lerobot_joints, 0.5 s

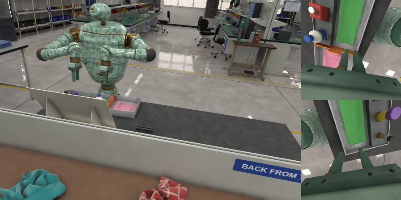R joints 75 29 -69 119 119 -136 43, 422 -95 945, 12 0 -99, 99 0 12, 43. L joints 93 38 -89 122 113 -109 30, 423 126 947, 12 0 -99, -99 -1 -12, 14. Torso joints 300. Base. Camera 1758 594 1531, -89 -10 -45, -14 99 7
{"right_j1.pos": 75.1, "right_j2.pos": 28.6, "right_j3.pos": -69.2, "right_j4.pos": 119.1, "right_j5.pos": 119.4, "right_j6.pos": -135.9, "right_j7.pos": 43.4, "right_grip.pos": 39, "left_j1.pos": 93.2, "left_j2.pos": 37.9, "left_j3.pos": -88.7, "left_j4.pos": 122.1, "left_j5.pos": 113.0, "left_j6.pos": -108.8, "left_j7.pos": 29.6, "left_grip.pos": 13, "t1.pos": 299.8, "forward.pos": 0.0, "left.pos": 0.0, "turn_left.pos": 0.0}

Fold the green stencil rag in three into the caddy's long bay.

{"right_j1.pos": 83.4, "right_j2.pos": 29.1, "right_j3.pos": -71.4, "right_j4.pos": 118.4, "right_j5.pos": 133.6, "right_j6.pos": -135.2, "right_j7.pos": 46.5, "right_grip.pos": 40, "left_j1.pos": 99.4, "left_j2.pos": 37.7, "left_j3.pos": -88.4, "left_j4.pos": 121.1, "left_j5.pos": 127.4, "left_j6.pos": -111.1, "left_j7.pos": 30.0, "left_grip.pos": 40, "t1.pos": 299.1, "forward.pos": 0.0, "left.pos": 0.0, "turn_left.pos": 0.0}
